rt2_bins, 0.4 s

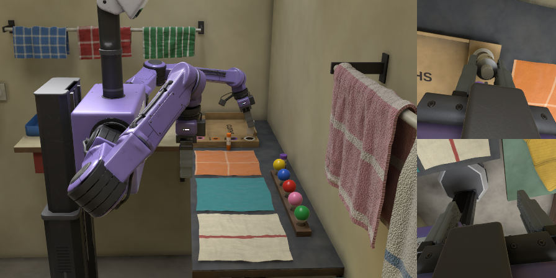R 269 -288 272, 0 0 -100, 0 -100 0, 94. L 534 563 102, 34 0 -94, 0 -100 0, 31. Base. Camera 282 -1377 735, 3 94 -34, 100 -3 1

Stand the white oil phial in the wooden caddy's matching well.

0 128 128 128 128 128 128 0 128 128 120 128 128 128 181 128 128 128
